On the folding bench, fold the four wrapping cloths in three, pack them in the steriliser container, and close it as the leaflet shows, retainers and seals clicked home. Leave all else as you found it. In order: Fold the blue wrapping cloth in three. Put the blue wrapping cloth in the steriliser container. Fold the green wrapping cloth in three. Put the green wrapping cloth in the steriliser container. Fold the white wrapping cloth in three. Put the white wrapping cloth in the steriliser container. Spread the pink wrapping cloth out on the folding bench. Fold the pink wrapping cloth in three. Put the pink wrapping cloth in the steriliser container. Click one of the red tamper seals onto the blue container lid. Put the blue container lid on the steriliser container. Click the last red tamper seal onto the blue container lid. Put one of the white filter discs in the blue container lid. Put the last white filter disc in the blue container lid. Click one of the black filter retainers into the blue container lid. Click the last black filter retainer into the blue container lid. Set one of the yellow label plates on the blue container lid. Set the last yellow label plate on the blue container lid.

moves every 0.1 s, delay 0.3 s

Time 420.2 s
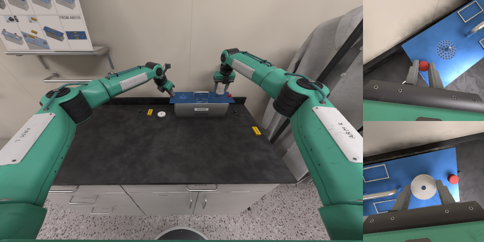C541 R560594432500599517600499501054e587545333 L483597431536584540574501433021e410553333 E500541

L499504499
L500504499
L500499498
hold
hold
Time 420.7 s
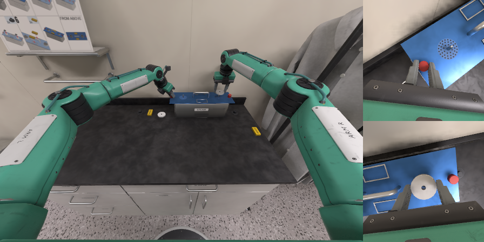C541 R560595433500599517600500501054e587546333 L483600431536584540574501433021e410555333 E500541

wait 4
L500501499
L500504499
L500506499
L499509499
L499510499
L499511499
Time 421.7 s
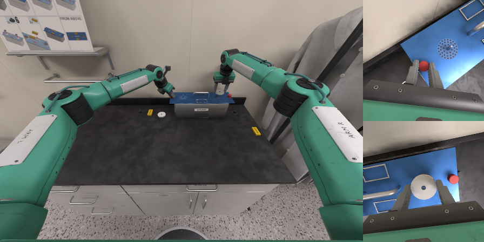C541 R560595433500598517600500501054e587546333 L483600431536584541574501433021e410555333 E500541

hold
hold
L500504499499500500500
L499506499499500501500
hold
L499504499
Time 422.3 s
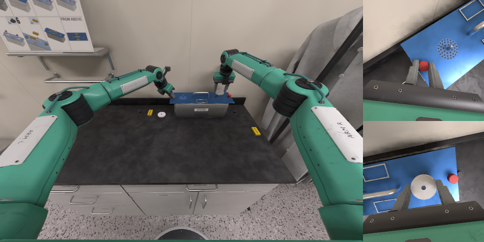C541 R560595433500598517600500501054e587546334 L483600432537583541574501433021e409556333 E500541

L499502499
L499500499
hold
hold
hold
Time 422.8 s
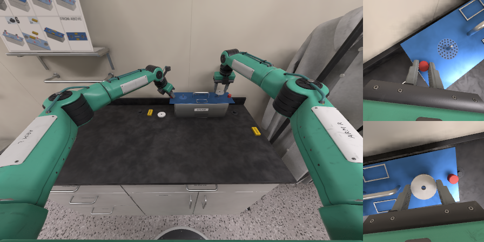C541 R560595433500599517600500501054e587546333 L483600431536584541574500433021e410556333 E500541

hold
hold
L499498498
L499496498
hold
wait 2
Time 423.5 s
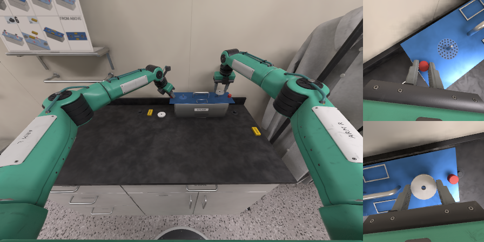C541 R560595432500599517600500501054e587546333 L483600431536584540574501433021e409556332 E500541

hold
hold
L500498498
hold
hold
hold
L500499498
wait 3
L500499498500500500509
hold
L500499498500500500519
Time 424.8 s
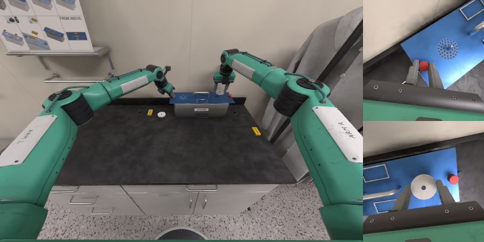C541 R560595432500599517600500501054e588546333 L483600431536584541574501433021e410556333 E500541

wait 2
L499499499
L499497499
L497489497
L496482495
L495480494
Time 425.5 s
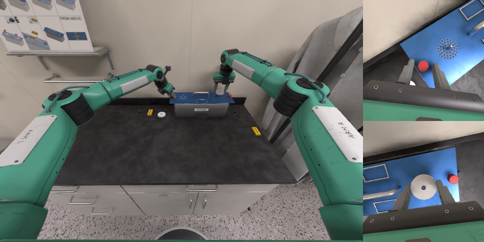C541 R560595432500599517600500501054e587546333 L483600431536584541574501433040e410555333 E500541

L495483494
L497489496
hold
hold
hold
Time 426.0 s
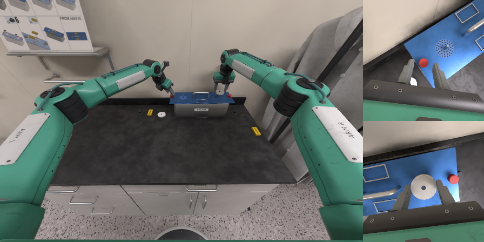C541 R560595432500599517600500501054e587546333 L481592429536584541574501433040e407552332 E500541

L489502492498501501507
L478505486496503502513
L473506484496503503500
L474506485496503503507e485499494
L475506485496503504500
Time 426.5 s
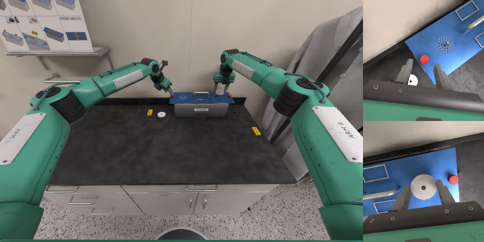C541 R560595432500599517600500501054e587546333 L477593426535586537573500432053e403552330 E500541

L475507485496503504508
L481517487495504504500
L487526491495504505507
L490531493495504506500
L492531494496504505500
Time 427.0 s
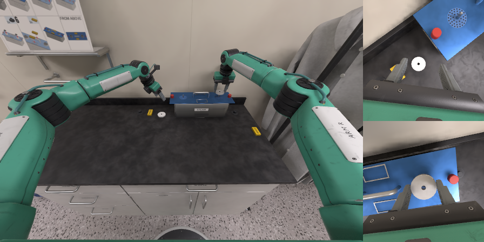C541 R560595433500599517600500501054e588546333 L464598419531590529569499427068e394553327 E500541

L495529497497503503500
L499526500e509512504
L502525502e509510503
L503522502
L502514500
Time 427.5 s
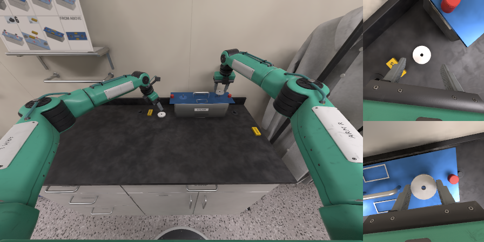C541 R560595432500599517600499501054e588546333 L461615418527594521564499423075e396560328 E500541

hold
hold
L500498499
hold
R501502498
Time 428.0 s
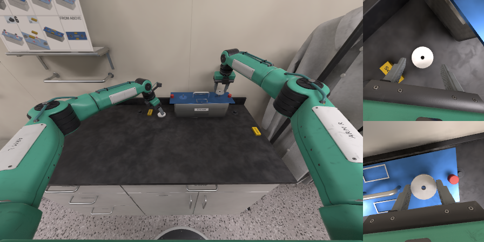C541 R560595432500599517600500501054e587546333 L461621419526594521564499424075e397562328 E500541

R501504498
R500505498
R499505498
R500505498
R500504498
R500504498
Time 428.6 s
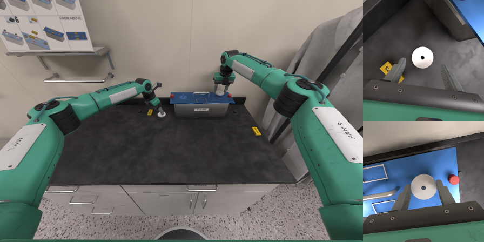C541 R560597432500599517600499501054e588547333 L461621419526594521564499424075e397562328 E500541

R500504498
R500505498
R500505498
R500505498
R500504498
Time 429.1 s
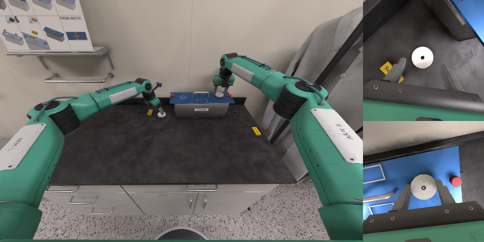C541 R560600432500599517600499501054e588548333 L461621419526594521564499424075e398562328 E500541

R500504498
R500503498
R500502498
R500499498
hold
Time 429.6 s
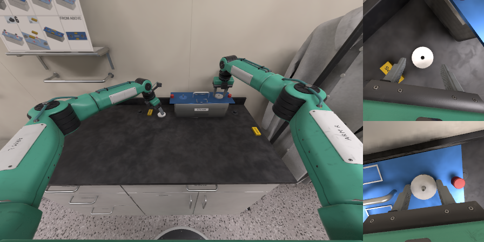C541 R560603432500599517600500501054e589550333 L461621419526594521564499424075e398562328 E500541

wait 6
R500499499500500500510
hold
R500499498
hold
R500496497
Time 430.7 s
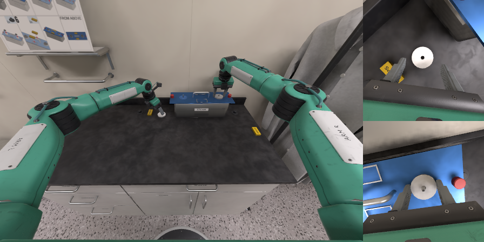C541 R560603433500599517600500501064e588550333 L461621419526594521564499424075e397562328 E500541

R500487497
R500477496
R500473496
R500475496
R500485497
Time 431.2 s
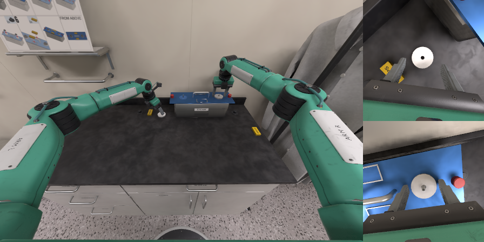C541 R560599432500599517600500501064e589548333 L461621419526594521564499424075e397562328 E500541

hold
R500499498
hold
R503499497501499500496
R512497495503494501500 L501500499
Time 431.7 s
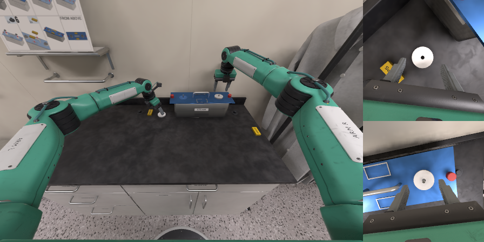C541 R560591432500599517600500501064e589545333 L461621419526594521564499424075e398562328 E500541

R521496492505488501497 L502501501
R526496490506486501500 L503502501
R525496490506485502496e533501486 L502501501501500500497
R524496491505485502500 L501502501
R524495491505486501497 L501502501
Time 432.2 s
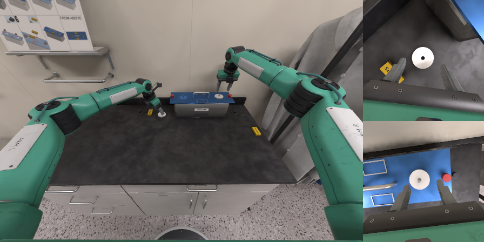C541 R566591430497598522599500513057e602545328 L462622419526594521565499424075e399563329 E500541

R524496491506486501500 L502502501
R524498491506486502497 L502502501
R525504491505486502500 L501503500
R525511490504487502500 L501503500
R524514491505487503500 L501503500
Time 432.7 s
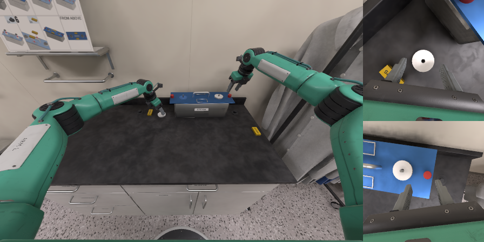C541 R579589426487594530592500539047e618547319 L463623421527594522564500424072e400564329 E500541

R524515491505487503497 L502503500
R525515491504487503500 L502504500
R522516492504488503497e510512492 L501504500
R514522495503491502500 L500503500
R506527498502495501500 L500503499
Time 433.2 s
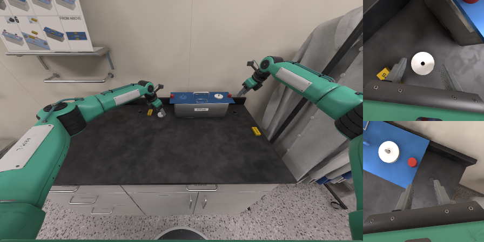C541 R592596421474591534580500561044e630555311 L464626421526594522564500424072e401565330 E500541

R501531500501497500500 L499503499
R501529501501497500500 L499503499
R498526502 L499502499
R496522504 L500502498
R495520505 L499501498
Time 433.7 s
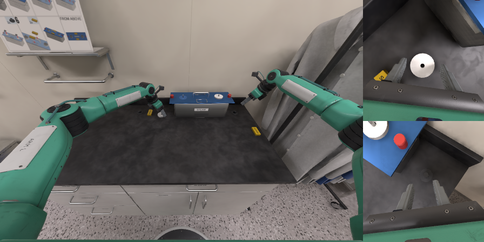C541 R598610421467588533571500570041e631563309 L464628422526594522565500424072e402566330 E500541

R496518504 L499501499
R496511502e492503507 L499500499
hold
hold
R500498498
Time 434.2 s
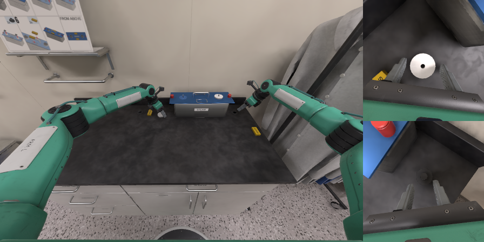C541 R597622423466588533570500571041e628568312 L464630422526594522565500424072e402567330 E500541

hold
L498500499
L498501499
L498502499
hold
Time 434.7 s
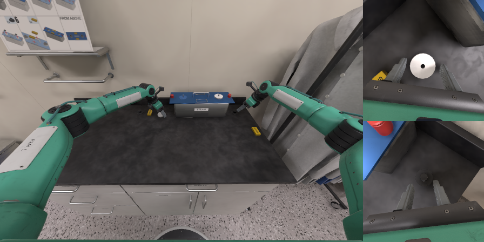C541 R597622423466588533570500571041e628567312 L464630422526594522565500424072e402567330 E500541

L499501498
L499501499
L499502499
L499499499
hold
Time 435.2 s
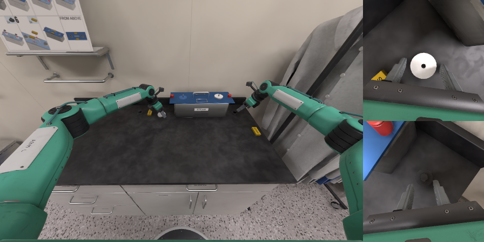C541 R597622423466588533570500571041e628567312 L463631422527594522565500424072e402568330 E500541

hold
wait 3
L499499499500500500497
hold
L500499499501500500497
hold
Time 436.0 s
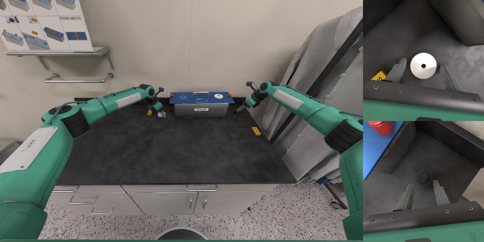C541 R597622423466588533570500571041e628567312 L463631422526594522565500424071e402568330 E500541

L499499498500500500497
hold
L500499499500500500497
hold
L499499499500500500497
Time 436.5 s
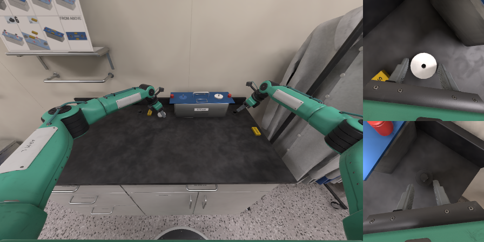C541 R597622423467588533570500571041e628567312 L463631422526594522565500424063e402568330 E500541

hold
L499499499500500500497
hold
L500499498500500500497
hold
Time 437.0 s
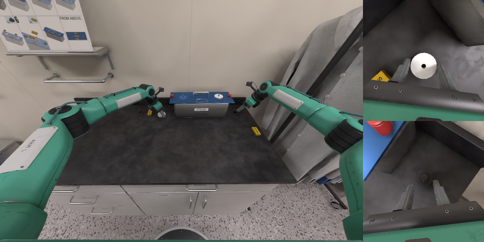C541 R597622423467588533570500571041e628567312 L463631422526594522565500424055e402568330 E500541

hold
hold
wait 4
R499499499500500500497
R498501500
R497502501
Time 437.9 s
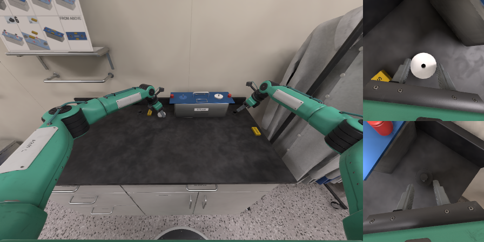C541 R597622423467588533570500571041e628567312 L464631422526594522565500424055e402568330 E500541

R497503501
R497503501
R497503502
R497503502500500500497
R496503501
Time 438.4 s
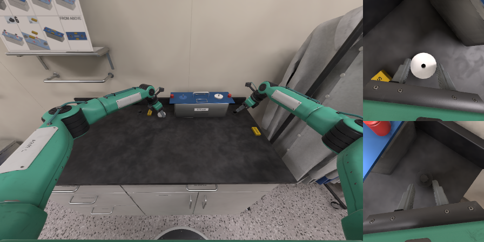C541 R596624424466588533570500571038e627568313 L464631422526594522565500424055e402568330 E500541

R497503501
R497503502
R497503502
R497503501
R497503501
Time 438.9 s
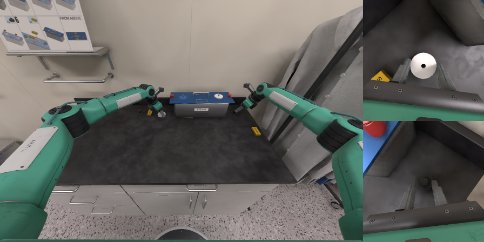C541 R595626426466588533570500571035e625569314 L464631422526594522565500424055e402568330 E500541

R497503501
R497503500
R498504500
R498504501
R498503501
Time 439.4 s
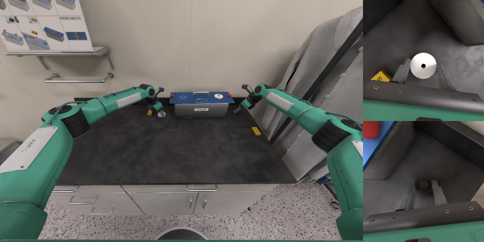C541 R593629427466588533570500571035e623570316 L464631422526594522565500424055e402568330 E500541

hold
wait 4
R498498499
hold
hold
hold
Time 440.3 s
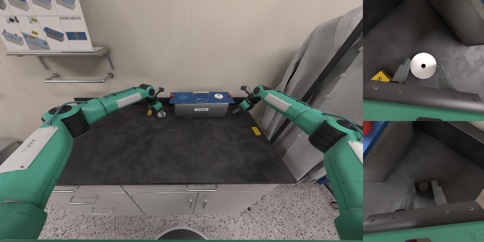C541 R593631428466588533570500571035e622571316 L464631422526594522565500424055e402568330 E500541

R499498499500500499465
hold
R499498499500500500500
hold
hold
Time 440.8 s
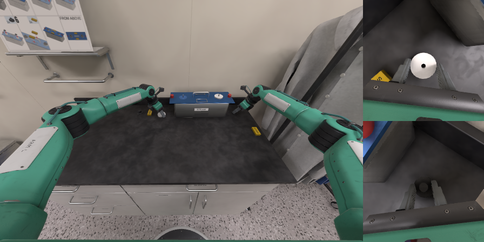C541 R593630428467588533570500571019e621571317 L464631422526594522565500424055e402568330 E500541

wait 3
R501494497 L499494499
R501489497 L499489499
R501486497 L499486499
R501486496 L500486499
R502481496 L499481499
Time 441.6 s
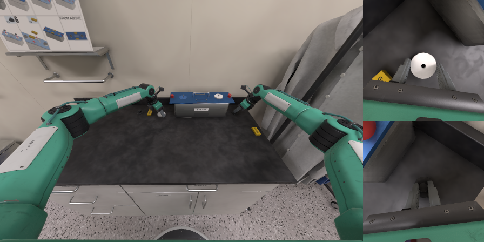C541 R593629427467588533571500571018e622570316 L463629422526594522565500424055e402567330 E500541

R503475496 L499476499
R502471496e501485500 L499472499
R502471496 L499472498
R502472497 L498473498e502487501
R501472497 L499473499e503486502
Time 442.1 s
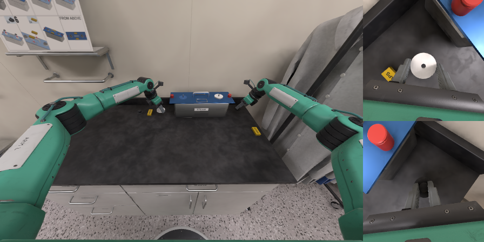C541 R594618426467588533570500571018e625565315 L463618422526594522564500424055e401562330 E500541

R498470498 L503471501e509487503
R494468499 L507468502e512487503
R492468501 L508468503e516486505
R490468502 L510468504
R483475503 L518475505
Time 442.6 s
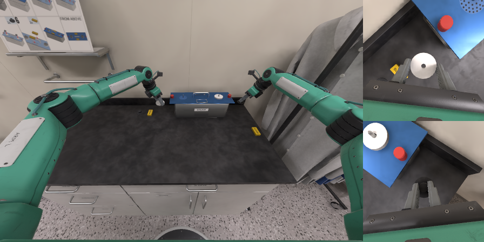C541 R594602426467588533570500571018e626558314 L465603422526594522564500424055e402554330 E500541

R474482505 L528483507
R471486507 L532486509
R470486507 L533487509
R467491505 L534492507
R463496504e479497513 L535497506
